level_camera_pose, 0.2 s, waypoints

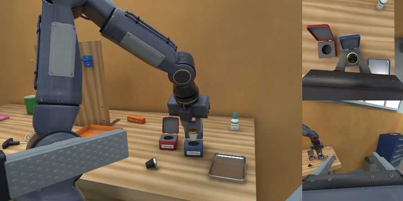R 6 65 106, 76 7 64, 65 -10 -76, 110. L 111 280 690, 18 90 40, 91 0 -41, 31. Camera 363, -2 25 97, 100 7 0
R501516277576507564565490424110 L528570422518590540591500459031

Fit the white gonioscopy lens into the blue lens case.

L528572422519589541591499459025
